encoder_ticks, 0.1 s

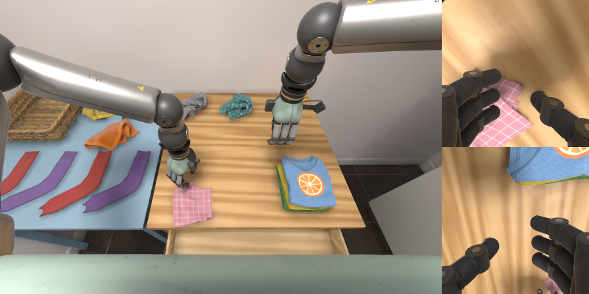R joints 120 35 -118 112 -72 19 -15, 495 -176 1002, 0 0 -100, -100 1 0, 35, tips 0 -27 145, 23 25 147, 0 25 146, -23 25 146. L joints 103 26 -123 119 -61 -1 -43, 422 122 853, -1 0 -100, 75 -66 -1, 33, tips 0 26 145, 23 -24 147, 0 -24 147, -23 -24 147. Torso joints 728. Base. Head 0 54. Camera 128 0 1444, 58 0 -82, 0 -100 0
3418,2443,705,3323,1234,2266,1874,35,0,-27,145,23,25,147,0,25,146,-23,25,146,3224,2348,654,3398,1350,2033,1558,33,0,26,145,23,-24,147,0,-24,147,-23,-24,147,728,0,0,2048,2049,2667

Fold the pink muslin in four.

3418,2443,706,3323,1234,2266,1874,35,0,-28,145,23,25,147,0,25,146,-23,26,147,3224,2333,665,3412,1343,2032,1588,34,0,27,145,23,-25,147,0,-25,147,-23,-25,147,728,0,0,2048,2050,2667
